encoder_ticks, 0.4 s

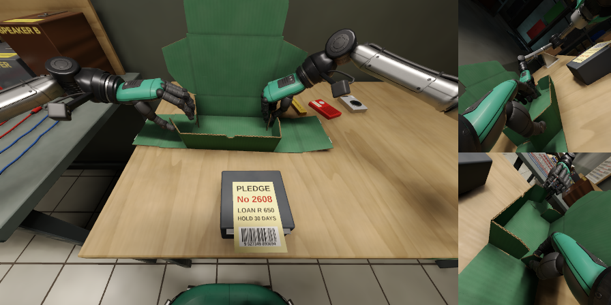R joints 103 46 -76 85 109 -68 -54, 620 -124 41, 14 1 -99, 6 100 2, 0, tips 14 43 123, 16 54 126, 7 46 60, -10 43 56, -22 42 51. L joints 96 64 -75 96 150 -58 -74, 546 126 92, 3 -57 -82, -5 82 -57, 53, tips 15 -12 124, 21 -80 125, 4 -80 125, -12 -81 122, -28 -83 109. Torso joints 96. Base. Head 0 30. Camera 233 1 333, 65 0 -76, 0 -100 0
3217,2567,1180,3010,3291,1276,1432,0,14,43,123,16,54,126,7,46,60,-10,43,56,-22,42,51,3139,2771,1190,3143,3757,1387,1202,53,15,-12,124,21,-80,125,4,-80,125,-12,-81,122,-28,-83,109,96,0,0,2048,2048,2386

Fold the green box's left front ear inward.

3204,2553,1172,2978,3301,1265,1418,0,22,81,98,27,9,94,7,45,63,-10,43,56,-21,42,51,3123,2692,1184,3137,3713,1454,1228,49,14,-15,124,21,-81,125,4,-80,125,-12,-81,122,-28,-83,109,95,0,0,2048,2048,2386
